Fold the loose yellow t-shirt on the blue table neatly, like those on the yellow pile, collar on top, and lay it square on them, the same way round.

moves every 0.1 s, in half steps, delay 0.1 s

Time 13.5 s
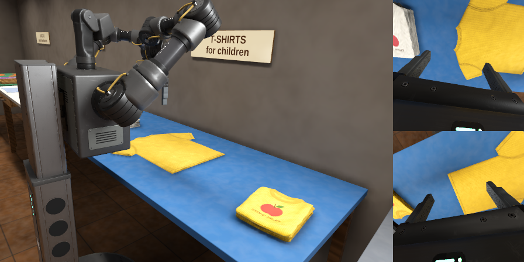C517 R459557530500600500438500578110e502476484 L431563644500600500562500422110e371487628

hold
E491499
E468497
E435494
E402491
E376489
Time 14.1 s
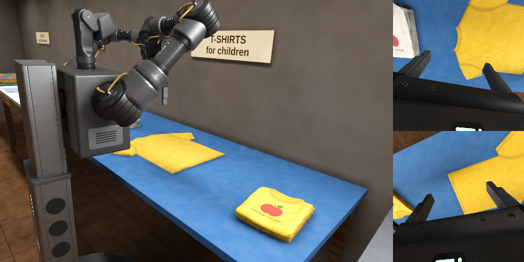C517 R459557530500600500438500578110e502476484 L431563644500600500562500422110e371487628

E363488
E363488
E377489
E404491
E440494
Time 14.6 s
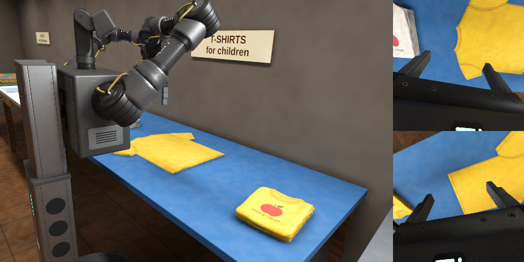C517 R459557530500600500438500578110e502476484 L431563644500600500562500422110e371487628

hold
hold
hold
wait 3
E502501
E516502
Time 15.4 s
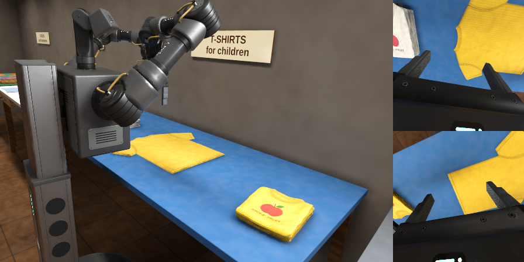C517 R459557530500600500438500578110e502476484 L431563644500600500562500422110e371487628

E543505
E577509
E607513
E626515
E629515
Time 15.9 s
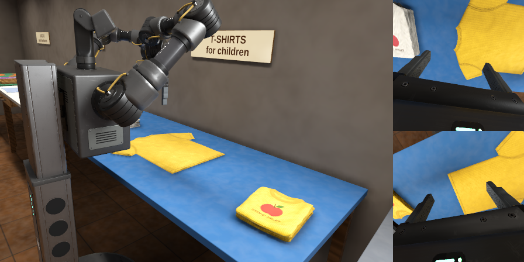C517 R459557530500600500438500578110e502476484 L431563644500600500562500422110e371487628

E615513
E586510
hold
hold
hold
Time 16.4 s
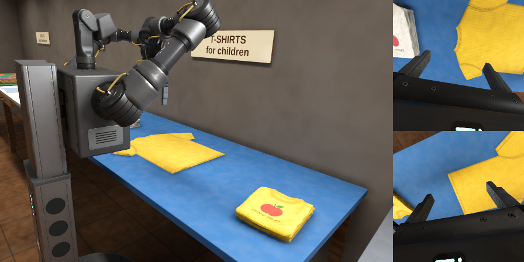C517 R459557530500600500438500578110e502476484 L431563644500600500562500422110e371487628

hold
hold
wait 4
Re504496505 Le500496503
R500502500e505492509 L500502500e499492508
Re509488514 Le499490511
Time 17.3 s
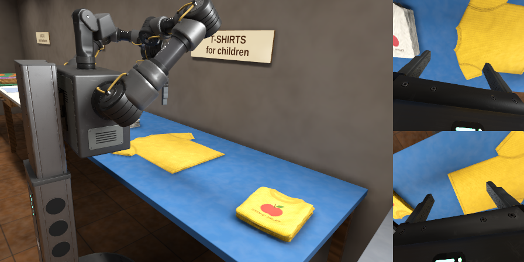C517 R459557530500600500438500578110e503476484 L431563644500600500562500422110e371487628

Re509488516 Le499488511
Re509486516 Le499484511
Re510484518 Le500482513
Re510482521 Le502482514
Re509482524 Le502480514
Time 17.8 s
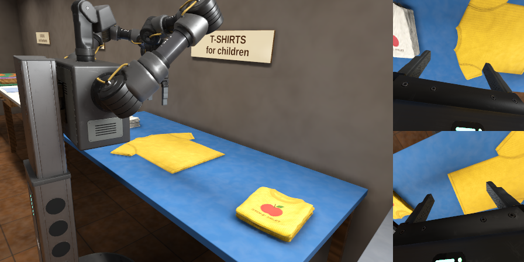C517 R459557530500600500438500578110e505473488 L431563644500600500562500422110e371483631

Re509482524 Le502480514
Re509482524 Le502480514
Re508482525 Le502480514
Re508484525 Le503480513
Re508484525 Le505480512
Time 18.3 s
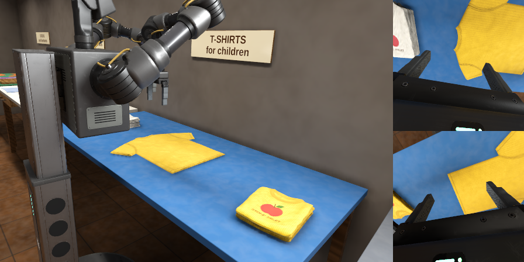C517 R459557530500600500438500578110e507468494 L431563644500600500562500422110e372478634

Re508486525 Le505478512
Re507486523 Le505478512
Re507486523 Le505480512
R500498500e504488520 L499498498e505482509
Re504490517 Le504484507
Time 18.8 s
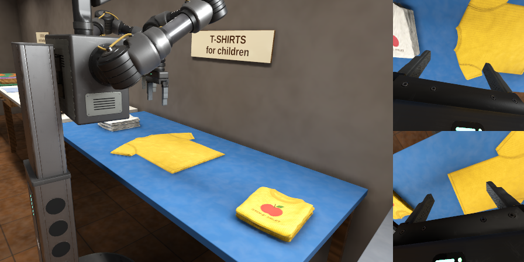C517 R459557530500600500438500578110e509464500 L431563644500600500562500422110e373473637

Re502494512 Le504488505
hold
Re501496504 Le501496502
hold
hold
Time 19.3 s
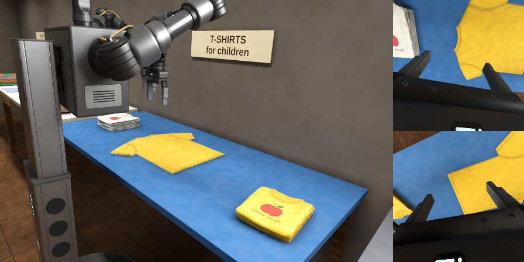C517 R459557530500600500438500578110e509463503 L431563644500600500562500422110e374470638

hold
L500498500
hold
R500498500500500500495 L500498500500500500495
R502502499500512500500 L499502496500508500500
R502508499500526500491 L498508488500522500491e492518509
R504514499500536500500 L496512483500530500500e493522511
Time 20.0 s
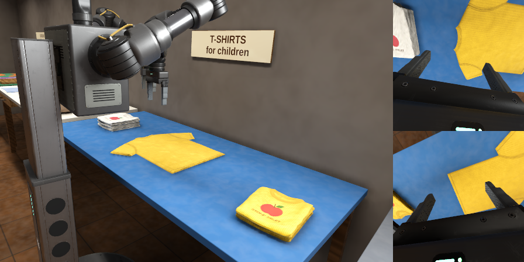C517 R459557530500600500440500580105e509463503 L431563644500600500561500421109e374470638

R504516499500540500495 L495514481500532500495
R504516499500540500500 L495514481500532500500
R504516499500540500495 L495514478500532500495e494520508
R504518499500540500500 L492516475500532500500e492522509
R506520500500540500496 L492518475500532500496
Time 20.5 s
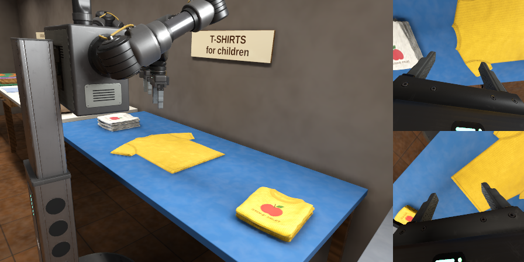C517 R460561530500600500469500595091e510466504 L430566639500600500538500407091e372474640

R506522500500538500500 L492518475500532500500
R507522499500538500495 L492520472500532500495
R509524498500538500500 L491520471500532500500
R506524498500540500495 L491522468500532500495
R507526499500540500500 L491522468500532500500
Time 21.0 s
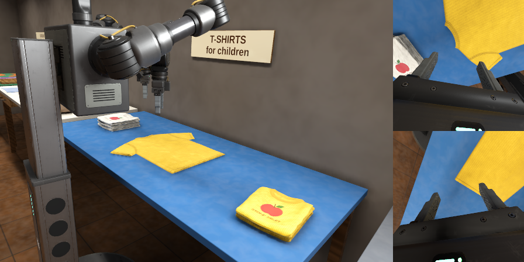C517 R462566530500600499503501600082e512471506 L428571632500600500511500401082e372478642

R507526499500538500496 L491522468500532500496
R507528499502540499500e505518506 L490524466500532500500
R507528499502540499495e505518506 L489526465498532501495
R509528498500540500500e507522505 L489526465498532501500
R509530498500540500495e513524503 L489526465500532500495
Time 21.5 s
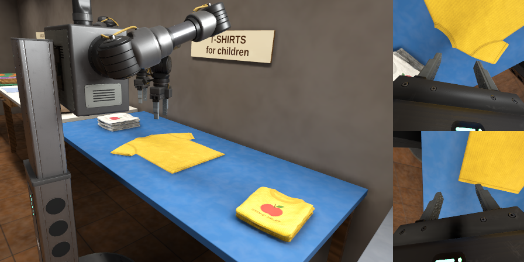C517 R464573530500600500537500593068e513476508 L425577624500600500483500401068e374480642

R510530499500540500500 L490526464500532500500
R508530501500538500496 L490526464500532500496e511528507
R510530499500538500500 L489526462500532500500e514532507
R509532498500540500495 L489528462500532500495
R509532498500540500500 L489528462500532500500
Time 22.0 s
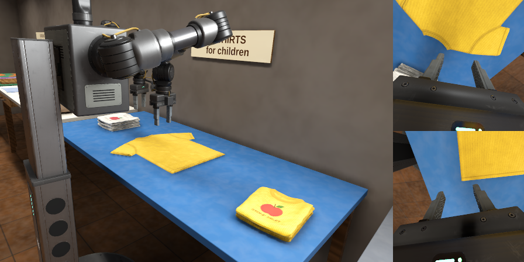C517 R466580530500600500563500578059e515483508 L423583616500600500459500409059e377486643

R509530498500540500495 L489528462500532500496
R510530499502540499500 L489526462500532500500
R508530501502538499496 L490526464499532498495
R507530499500538500500 L489526462499532498500
R507530499500540500497 L489526465500532500497
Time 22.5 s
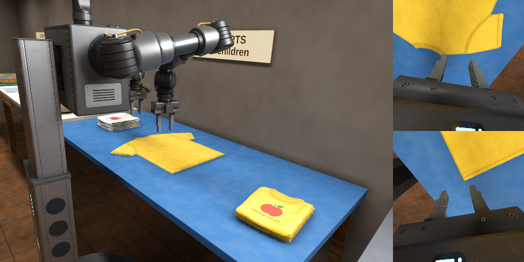C517 R468589530500600500587500549045e517490509 L420591606500600500433500426045e383491644

R509530498500540500500 L489526465500532500500
R509530498500540500500e506522498 L492526465500532500500e535520494
R509528498500540500500 L490526464498532501500
R507528499500538500500 L490524466500532500500
R507526499500538500500 L489524468500532500500
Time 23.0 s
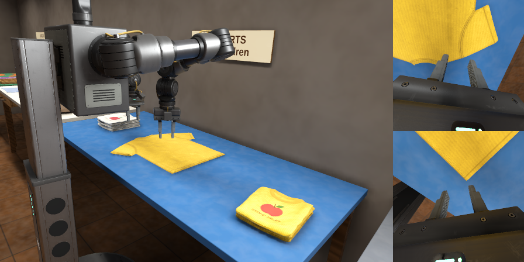C517 R470595529500600500598500519042e519497509 L418597598500600500417500445042e391497642

R507526499500540500500 L490524469500532500500
R507524499502540499500 L491522471500532500500
R507524499502540499500 L491520471500532500500
R507522499500540500500 L491520471500532500500
R507522499500538500500 L492518472500532500500
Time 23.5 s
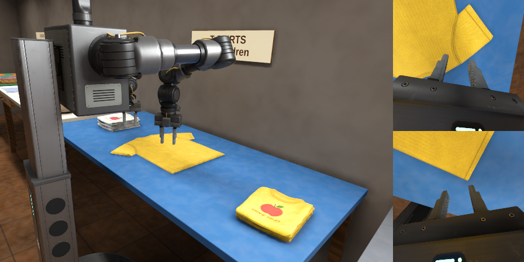C517 R472603529500600500598500481042e520504508 L415603590500600500404500473042e399504640

R506520500500538500500 L492518475500532500500
R506520500500540500500 L493518477500532500500
R504518499500540500500e503512497 L493516480500532500500e527518488
R504516499500540500500 L493514480500532500500
R504514499500538500500 L495512481500532500500
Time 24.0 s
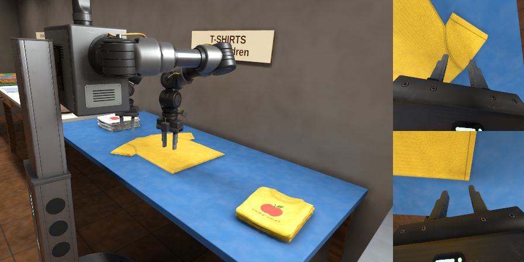C517 R474608529500600500586500449042e522509507 L413608584500600500400500500042e406510637

R504514499500538500500 L495512481500532500500
R503510500500528500500 L498508488500524500500
L498504494
R500500500
hold
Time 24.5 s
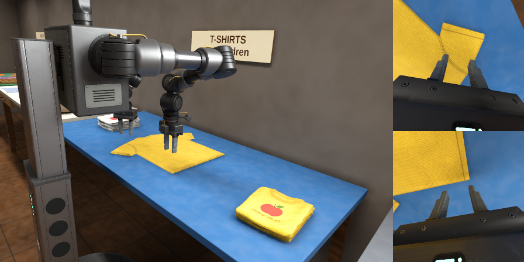C517 R475611529500600500570500429042e522511506 L412610580500600500402500522042e410514635

L500500500
R500502500 L499504498
R500510500 L494512492
R499518498 L487520488
R499524498 L481528484
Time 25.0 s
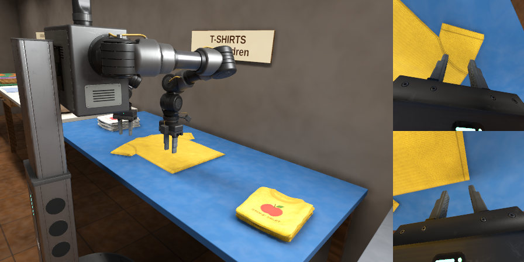C517 R474611529500600500571500429042e522512506 L412611580500600500402500522042e411515635

R499528498 L479534481
R498532501 L478538480
R497534500502502499500 L479538481
R499536498 L480538483
R499536498 L481538484500502500500
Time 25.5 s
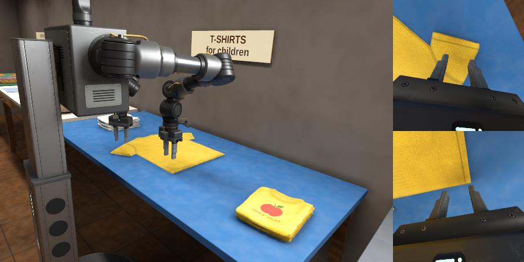C517 R474618529500600500570500429042e521519506 L407620575500600500402500522042e412527632

R499536498 L486534486
R499534498 L488530489
R499532498 L491528492
R497530500 L492524494
R498524501 L493518495
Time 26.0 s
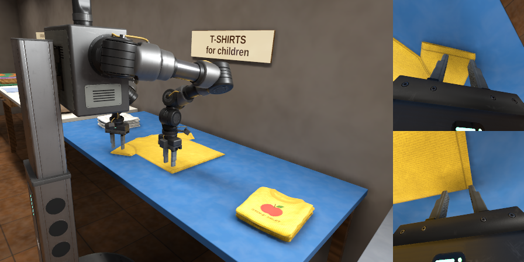C517 R474627529500600500570500429042e520526505 L403628572500600500403500522042e411537630

R500518500e496510501 L497514497
R502510499e498502501 L499508498
Le493508501
hold
hold
